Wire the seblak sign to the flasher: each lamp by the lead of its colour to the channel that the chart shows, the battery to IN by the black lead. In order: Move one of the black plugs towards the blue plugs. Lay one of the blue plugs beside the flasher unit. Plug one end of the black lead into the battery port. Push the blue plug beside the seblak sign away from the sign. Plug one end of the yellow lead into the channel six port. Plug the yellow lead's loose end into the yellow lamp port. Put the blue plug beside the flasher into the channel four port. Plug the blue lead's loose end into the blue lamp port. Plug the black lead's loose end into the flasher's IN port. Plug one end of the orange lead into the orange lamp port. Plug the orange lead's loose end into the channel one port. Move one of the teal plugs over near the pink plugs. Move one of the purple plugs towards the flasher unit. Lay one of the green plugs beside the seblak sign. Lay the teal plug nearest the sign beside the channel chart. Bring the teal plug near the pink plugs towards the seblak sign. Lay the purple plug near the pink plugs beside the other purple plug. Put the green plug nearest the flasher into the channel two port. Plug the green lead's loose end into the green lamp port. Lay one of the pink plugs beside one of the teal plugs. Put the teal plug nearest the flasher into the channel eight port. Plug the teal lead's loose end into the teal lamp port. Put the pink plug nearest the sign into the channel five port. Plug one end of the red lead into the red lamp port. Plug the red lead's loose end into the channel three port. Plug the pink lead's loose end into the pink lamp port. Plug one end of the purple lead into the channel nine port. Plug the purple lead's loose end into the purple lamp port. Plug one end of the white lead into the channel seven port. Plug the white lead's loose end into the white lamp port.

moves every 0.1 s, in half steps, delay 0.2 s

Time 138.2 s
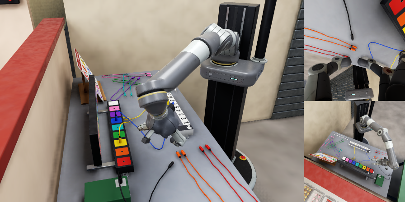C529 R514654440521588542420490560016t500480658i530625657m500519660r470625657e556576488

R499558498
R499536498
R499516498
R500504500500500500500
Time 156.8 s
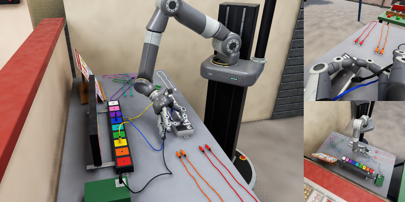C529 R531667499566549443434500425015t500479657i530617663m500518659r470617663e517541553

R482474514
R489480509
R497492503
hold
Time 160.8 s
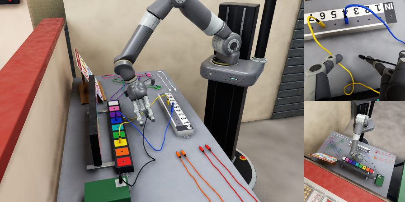C529 R492670529537593500501499400072t500451677i530624657m500546678r470625657e526530550

R498508495501496526500
R498510495501496526500
R499510494500498524500
R498510495499498522500
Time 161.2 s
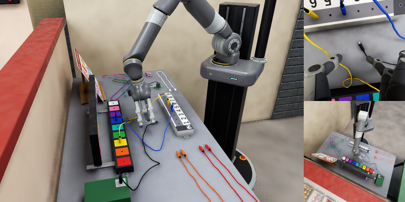C529 R491673528519598501504500400072t500451676i530624657m500547678r470625657e532525548

R498506496499498513500
hold
hold
hold
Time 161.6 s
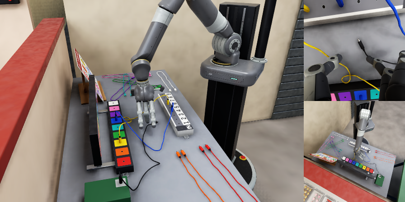C529 R490674527509600500505500400072t500451676i530624657m500547678r470625657e535523546

R500490500t500504494m500496494
R500476500t500509489m500488482
R501454502t500512483m500488483
R501432502t500511486m500490488
R502414499500502500500t500508491m500490496
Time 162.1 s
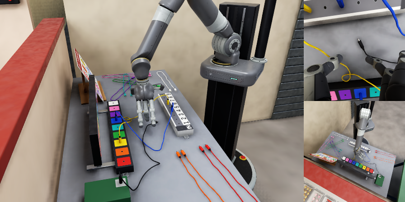C529 R490670527509600500505500400057t500457669i530624657m500537668r470625657e538520548

R502410499502506499500m500490499
R501420497506518499500t500503499m500488500
R502438495508534499500t500502501m500495500
R504462494509550500500t500505502m500495500
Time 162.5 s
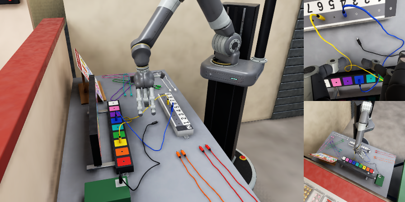C529 R490651527508600501501500400034t500468656i530624657m500526660r470625657e550511552

R504482494510562502500t500507501m500497500
R504494494508568503500
R505498491505570506500t500505500
R506500493503570507500t500504500
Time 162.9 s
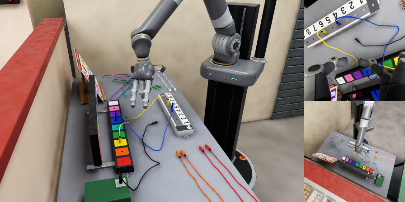C529 R491644526508600504461506408024t500473658i530624657m500520660r470625657e555509549

R506500493503572507500t500504500
R506500493502572505500t500499500m500499500
R506500493502570504500t500502498i500498502m500494497r500497503
R504500494503570503500t500502500i500500499m500499500r500501500
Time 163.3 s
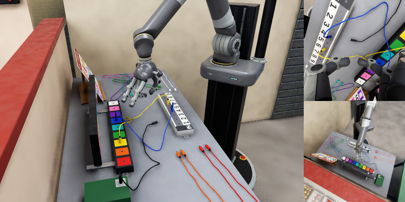C529 R492644524505600503418506444018t500477658i530624657m500519660r470625657e558509546

R503500492506570499500t500504499i500498502m500496498r500498502
R504500489511570495500t500502500i500501499m500503501r500501499
R505500491515570493500t500501500
R502500490520570491500r500504497
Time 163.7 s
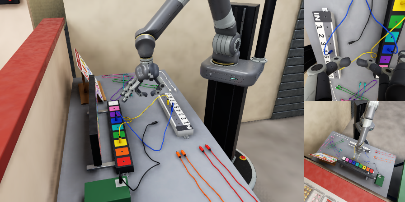C529 R493644522506600504400506495013t500479657i530624658m500516659r470623658e560510540

R502502490526570489500i500502498
R502504490533568485500r500502498e477554425
R501508488539566485500r500501499e470570419
R500522489544558485500
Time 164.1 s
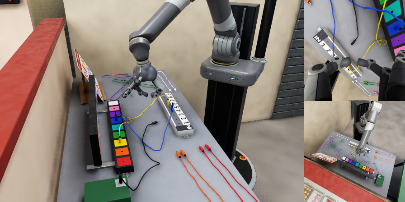C529 R494644521519597515414509550016t500479658i530622659m500518660r470624657e556519527

R499540492542548486500
R500564496530534489500
R501582497519518494500
R502584499510508498500
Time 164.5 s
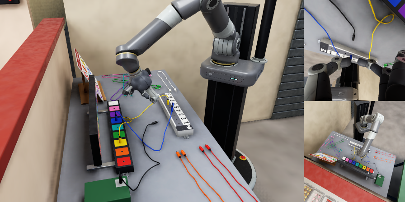C529 R494650519538587532443495582016t500479657i530623659m500518660r470625657e547538512

R501576502
R501554502
R500532500
R500514500
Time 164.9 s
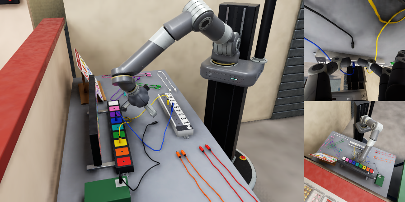C529 R495667519542583535448491585016t500479657i530623659m500518660r470625657e542550507

hold
hold
hold
R499476498
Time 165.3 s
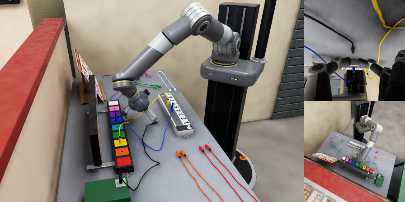C529 R494670519542584535447491585016t500479657i530623659m500518660r470625657e541550507

R506456504
R535466535501494506500
R563488564501492513500
R562498566500494511500
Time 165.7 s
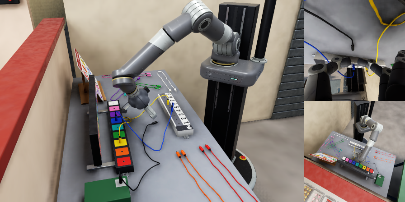C529 R496665520541584535447490584016t500479657i530623659m500518660r470625657e546543508

R543504553
R520530530
R507554510
R501562502
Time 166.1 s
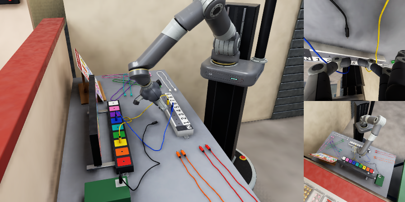C529 R507665533534587536445487582016t500479657i530623659m500518660r470625657e553536510

R496554495
R483534477
R470514458
R467506451
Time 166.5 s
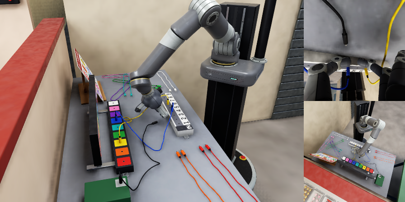C529 R507678533535586537445487582016t500479657i530623659m500518660r470625657e548545506

R470504457
R479506472
R489508485
R495510494
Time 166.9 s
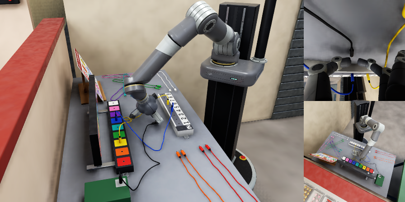C529 R500679523535586537444487582016t500479657i530623659m500518660r470625657e546550504

R499514498
R500514500
R500510500
hold
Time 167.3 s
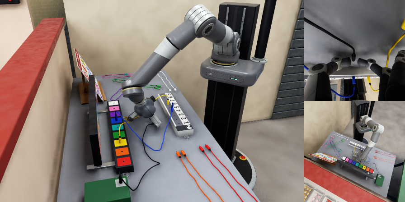C529 R499682522535586537444487582016t500479657i530623659m500518660r470625657e545553503

hold
hold
Rt500505500i500502498m500496500
hold
Rm500496500
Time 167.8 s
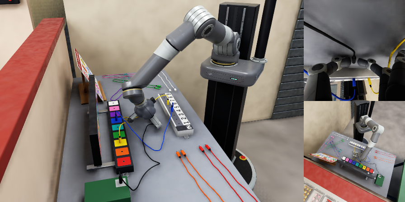C529 R499683522535586537445487582015t500480657i530623659m500518660r470625657e544553503

Rt500504500m500495500
hold
Rt500503500m500496500
Rt500502498m500495497r500499501
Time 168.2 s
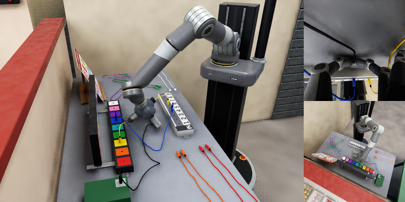C529 R499683522535586537445487582005t500485658i530622660m500513660r470625657e544553503

Rt500509494i500499500m500484490r500494505
Rt500515489i500496503m500474481r500493506
Rt500518488i500493506m500471479r500493506
Rt500519487i500494505m500470478r500492506
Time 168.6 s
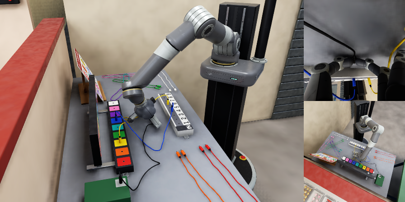C529 R499683522535586537444487582005t500485658i530618663m500513660r470621660e544553503

Ri500495503r500492506
Rt500520486i500495503r500492506
Rm500470479r500492505
Ri500498501r500492505
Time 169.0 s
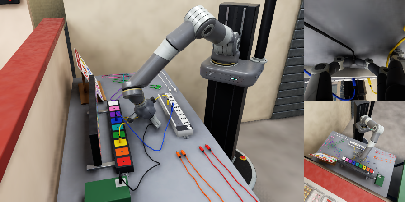C529 R499683522534586537445487582004t500484659i530610669m500512660r470612667e545553503

Rt500521485r500492505
Rm500470478r500492504
hold
hold
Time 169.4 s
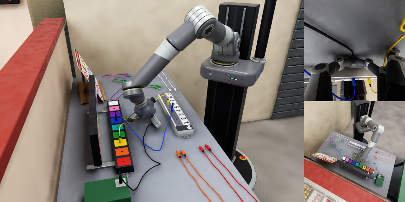C529 R499682522534586538445486582004t500484659i530607671m500511660r470603673e545553503

R502492499t500522485r500495502
R502478499
R500456500
R501434502
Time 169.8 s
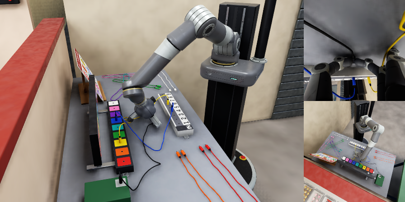C529 R499680522534586537444486582004t500484660i530603673m500511660r470596675e546551503

R501416502
R502406499499500498500
R505404498490496498500
R513410494479490498500
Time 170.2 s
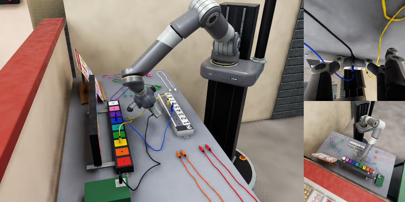C529 R499663522534587536444487582003t500484661i530602674m500510659r470595676e551539508

R520424491465480500500e543414562
R528444485452470502500e543414577
R535466480449462503500
R538482481450458507500
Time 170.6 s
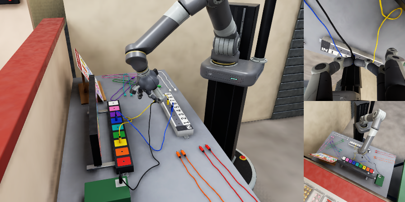C529 R503646519529594517432508573003t500484661i530602674m500510659r470595676e560520523

R540494478453456508500
R541498475458452508500t500523482m500471480
R539500474459452507500
R538500477461456506500
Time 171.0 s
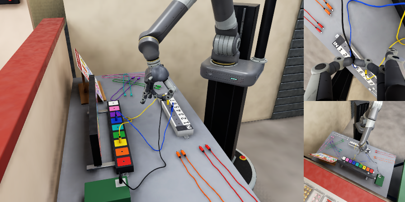C529 R512644513522597491411524539003t500484661i530602674m500509659r470595676e565509540

R535500480459458505500
R533500481455460503500
R529502482452466502500
R526502484452472500500
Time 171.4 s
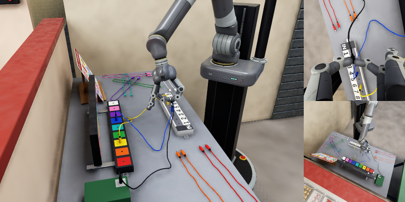C529 R520644508525592469403525498003t500484661i530602674m500509659r470595676e564506549

R525504487450474501500
R523508488448478501500
R519512489448484501500
R517518490448486501500
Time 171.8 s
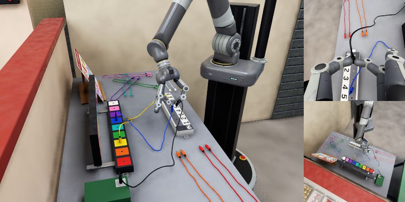C529 R526645504532576443406517470002t500483661i530602674m500509659r470595676e555508554

R514538492451490502500
R510556493460494503500
R506566495476498500500
R504568498
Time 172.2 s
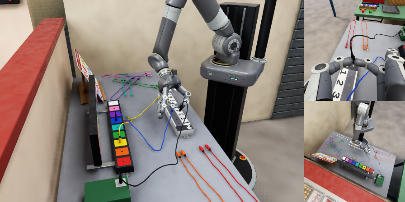C529 R530652501536553424409501458002t500483661i530602674m500509659r470595676e534521557

R503552501
R501530502500500500500
R501514502
hold
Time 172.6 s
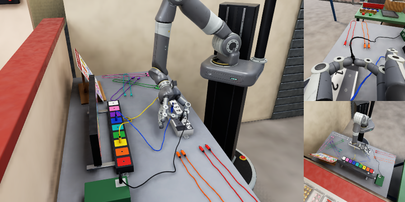C529 R530663501537550421410500457002t500483661i530602674m500509659r470595676e523531556

hold
hold
hold
R500508496499492492500
R502516490497484484500
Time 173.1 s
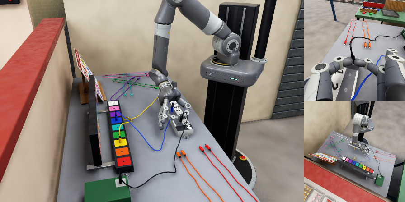C529 R530664501537550422409500458002t500483661i530602674m500509659r470595676e523532556

R502520490499482483500
R503520492499484487500
R503516497499492492500
R502514499e491518489
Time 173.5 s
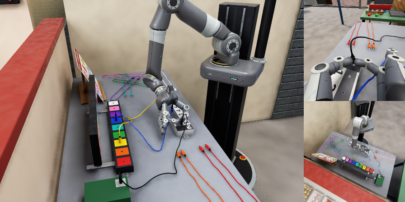C529 R531667499551544426416509447002t500483661i530602674m500509659r470595676e517541553

R500512500
R499512498
R500508500
Rt500520486m500477484
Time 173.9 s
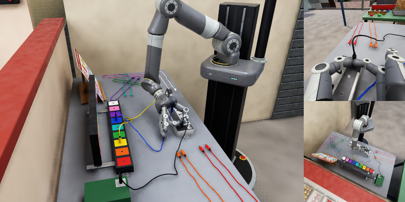C529 R531670499553543427416510446000t500487658i530602674m500504656r470595676e515544552

hold
hold
Rm500476484
hold
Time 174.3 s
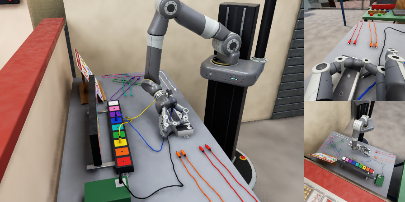C529 R531671499553543427416510446000t500487659i530602674m500504656r470595676e515544552

R500498500t500519486i500509494m500477485r500501500
R500496500t500510491i500508495m500488492r500510495
R499490503t500497497i500514490m500506501r500520489
R493482510t500489500i500520484m500517504r500522486
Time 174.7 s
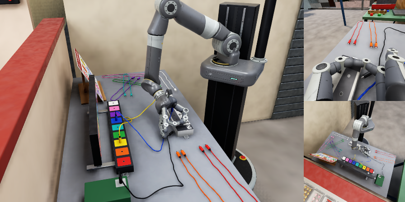C529 R531670499552543427416510446000t500487659i530605672m500504656r470597675e515544552

R489474516i500517486r500519486
R487472519t500492501i500514488r500513490
R486474517
R486474517i500509492
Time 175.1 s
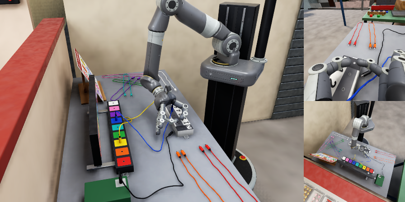C529 R529665502552543427416510446018t500478658i530618663m500519660r470621660e517539554

R489478516
R495486509t500499500i500505496
Ri500503497
Ri500500499
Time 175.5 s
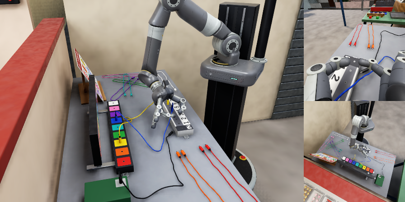C529 R527661505552543427416510446021t500477658i530624657m500521660r470625657e519536557

hold
R500498500
R500488500
R499470498501500502500i500501500
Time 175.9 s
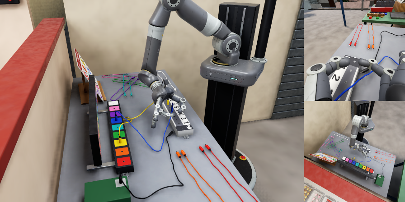C529 R527660505553543427416510446021t500476658i530624657m500521660r470625657e519536557

R500446489504500509500i500500501
R500430476510498517500i500500501
R498430461517494528500
R498436451523492536500
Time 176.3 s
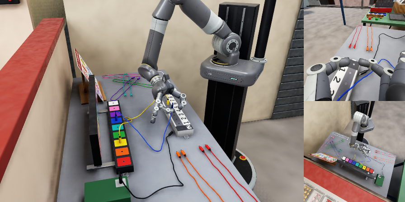C529 R527650502549549429416506446021t500476658i530625657m500521660r470625657e530524556

R498438446523494538500
R499440435525490541500
R495446421528484547500
R495448410529480551500
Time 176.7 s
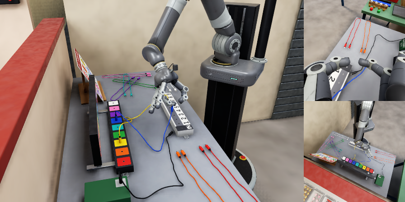C529 R526637491536574443420493441021t500476658i530623658m500521660r470625657e557507553

R494458398529476551500
R491472381527472549500
R489498367523468547500
R490530360518464545500
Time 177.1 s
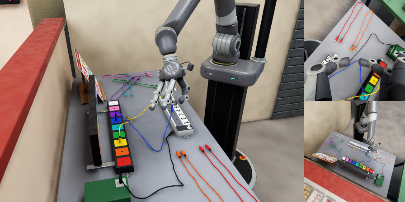C529 R523628469513593465437480425021t500476658i530623658m500521660r470625657e572504547

R493560361515462544500
R492582365514462546500
R492592374515466548500e529582373
R495594386516470550500e538590380
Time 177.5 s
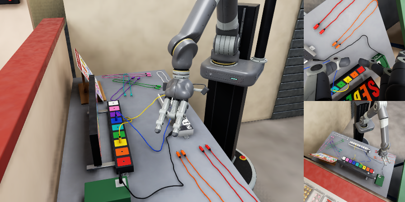C529 R521639438489597478469476408021t500476658i530623658m500521660r470625657e573516522

R494592398517474552500e547598389
R496590417517480547500e556604400
R497584440513486540500e564604417
R499564468509490525500e548576446
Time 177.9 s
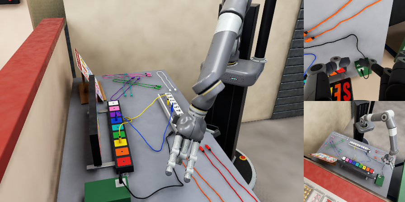C529 R519658415460590486495482402021t500476658i530623658m500521660r470625657e581537498

R498542490503496512500
R495520502
R498510505
hold
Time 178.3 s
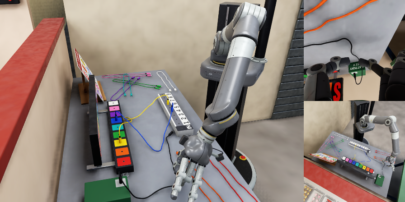C529 R519667411450586487501486401021t500476658i530623658m500521660r470625657e588548490

hold
hold
hold
R499520498
R499540498
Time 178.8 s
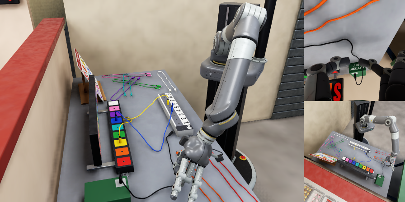C529 R519668411450586487501486401021t500476658i530623658m500521660r470625657e588548490

R499550498
R499544498
R500534500
R501524502
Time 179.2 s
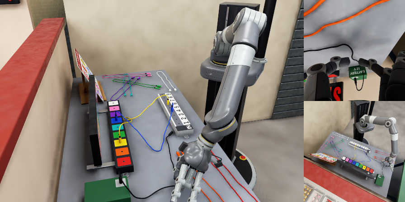C529 R518676411450586488501486401021t500476658i530623658m500521660r470625657e588555487

R500514500
R500508500
hold
hold
